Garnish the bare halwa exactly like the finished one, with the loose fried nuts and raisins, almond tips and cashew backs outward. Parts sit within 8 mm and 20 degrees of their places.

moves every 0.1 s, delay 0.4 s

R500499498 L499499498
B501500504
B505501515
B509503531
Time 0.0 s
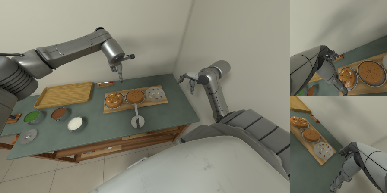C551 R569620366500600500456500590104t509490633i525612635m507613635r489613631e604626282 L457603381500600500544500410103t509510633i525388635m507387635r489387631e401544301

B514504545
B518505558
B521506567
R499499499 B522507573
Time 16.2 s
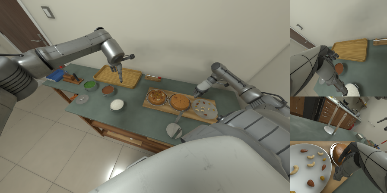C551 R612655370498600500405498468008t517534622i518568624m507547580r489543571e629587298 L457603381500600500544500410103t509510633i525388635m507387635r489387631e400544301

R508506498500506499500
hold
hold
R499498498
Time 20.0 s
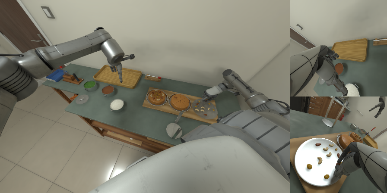C551 R626663367498600499400498491000t518540622i519563623m507547569r489545561e630590292 L457603381500600500544500410103t509510633i525388635m507387635r489387631e400544301

R447495511501523500500t500506498r500501499
R446499511501523500500t500506498
R447500511501523500500t500506498
R452505509501523500500t500506498
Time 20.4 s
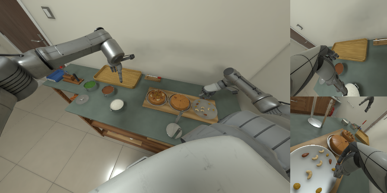C551 R614655370500600500401500517000t518540622i519563623m507548567r489546561e633588284 L456603381500600500544500410103t509510633i525388635m507387635r489387631e400544301

R458509508501523501500t500506498
R469513506501520501500t500506498
R481514503501515501500t500506498
R491512501501509500500t500506498
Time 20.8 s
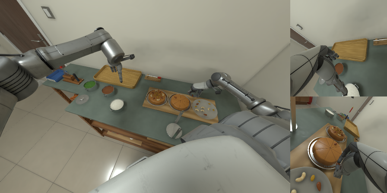C551 R593655376501600499412501548000t518540623i519563623m507548567r489547560e632592281 L457603381500600500544500410103t509510633i525388635m507387635r489387631e400544301

R496508499t500504498i501496498
R498504499t500501499i500499499
Rt500499500i500501500
R500499499
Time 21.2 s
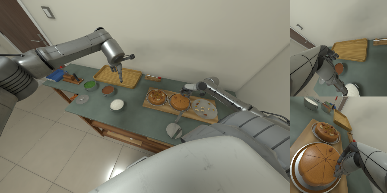C551 R582661378500600499427500569000t518540623i519563623m507548567r489547560e628600280 L457603381500600500544500410103t509510633i525388635m507387635r489387631e401544301

Rt500499500i500501500
Rt500499500i500501500
Rt500497500i500503500
hold
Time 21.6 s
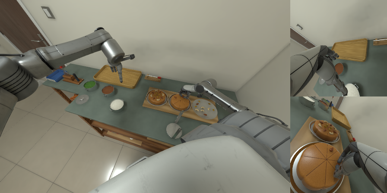C551 R581663378500600500428500570001t518539622i519564623m507548567r489547560e628601279 L457603381500600500544500410103t509510633i525388635m507387635r489387631e400544301

R499498499t500497500m500499504r500498504
R499492499i500499501m500498507r500499505
R499486499m500498508r500499506
R500488498i500499500m500500507r500499506
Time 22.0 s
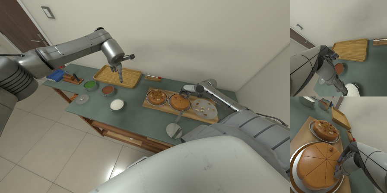C551 R582663378500600500428500570004t517537622i519566623m507548567r489547560e628601279 L457603381500600500544500410103t509510633i525388635m507387635r489387631e400544301

Rm500501505r500499505
Rm500500502r500499504
Rm500500502
R501498498500501500500t500499500i499502500
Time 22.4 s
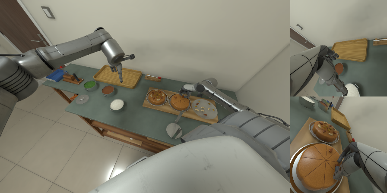C551 R581659379500600500428500570004t517535622i519566624m507546575r489545566e629600280 L457603381500600500544500410103t509510633i525388635m507387635r489387631e400544301

R507492491500507500500
R515487483500514500500r500500501
R523488474501521500500
R529493468501524500500
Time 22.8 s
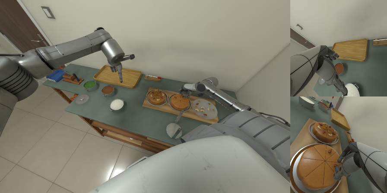C551 R582659378500600500428500570005t517535622i519566623m507546579r489544571e629599279 L457603381500600500544500410103t509510633i525388635m507387635r489387631e400544301

R532497465500526500500
R533499466500526500500e489518451
R532500467500526500500e484520453
R532500466500526500500
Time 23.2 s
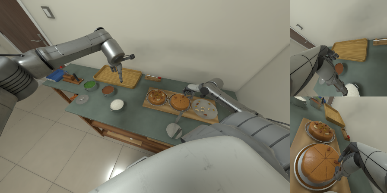C551 R589655371500600501446499584007t517534622i518568624m507547580r489544571e630601264 L457603381500600500544500410103t509510633i525388635m507387635r489387631e400544301

R532500465500526499500
R532500465500526499500
R531502467500526499500
R528504470500525499500
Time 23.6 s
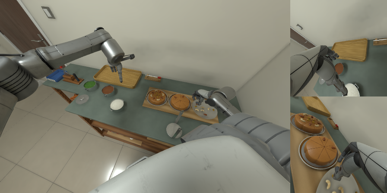C551 R602655357499600501480499598007t517534622i518568624m507547580r489544571e624608243 L457603381500600500544500410103t509510633i525388635m507387635r489387631e400544301

R520508478500523499500
R512510486500519499500
R505507493500511500500
R502503497500504500500
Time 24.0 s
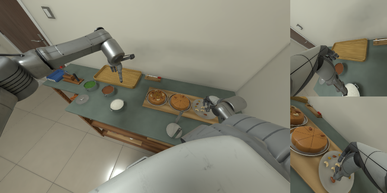C551 R615655344500600502517498599007t517534622i518568624m507547580r489544571e614614229 L457603381500600500544500410103t509510633i525388635m507387635r489387631e401544302

hold
hold
R496510500
R494520500
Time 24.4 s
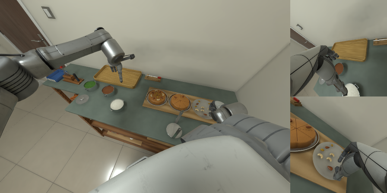C551 R620658338500600502538498592007t517534622i518568624m507547580r489544571e607619226 L457603381500600500544500410103t509510633i525388635m507387635r489387631e401544302

R495524500
R497523499
R499518499
R500511499
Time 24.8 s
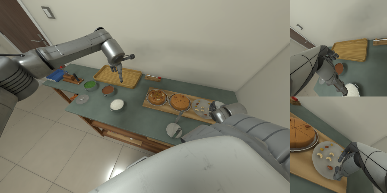C551 R619661339500600502538498592007t517534622i518568624m507547580r489544571e605621227 L457603381500600500544500410103t509510633i525388635m507387635r489387631e401544302

R500504499
hold
Rt500502500i500499500
Rt501505500i501496500
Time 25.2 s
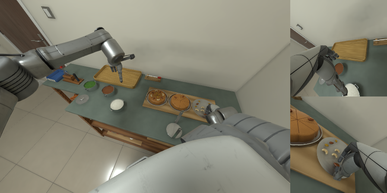C551 R618670339500600502538498592007t517534622i518568624m507547580r489544571e602624227 L457603381500600500544500410103t509510633i525388635m507387635r489387631e401544302

hold
Rt501505500i500496500
Rt501505500i500498500
Rt500502499i500498499r500500499
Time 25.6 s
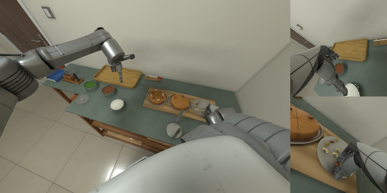C551 R618671339500600502538498592004t517536622i518567623m507547580r489544571e601624227 L457603381500600500544500410103t509510633i525388635m507387635r489387631e401544302

R500500499t500504498i501495498m500500497r500500497
Rt500505498
Rt500506498i501494498m500500496r500500497
R499496499t500506498m500500497r500500497
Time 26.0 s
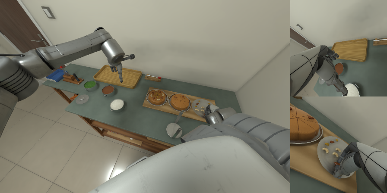C551 R618671339500600502538498592000t518540623i519565624m507547580r489544571e602624227 L457603381500600500544500410103t509510633i525388635m507387635r489387631e401544302

R499492499t500505498m500500497r500500497
R500484499t500505498i500496498m500500497r500500497
R500479499t500505498m500500497r500501497
R500485498t500505499m500500497r500501497
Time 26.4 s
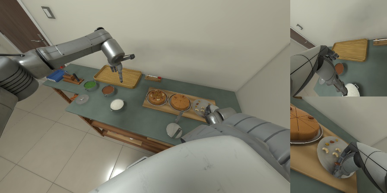C551 R618670339500600502538498592000t518540622i519563623m507547575r489544567e602624227 L457603381500600500544500410103t509510633i525388635m507387635r489387631e401544302

Rt500505499m500501497
R500498499t500505499r500501498
Rt500504498
R499499499t500505498
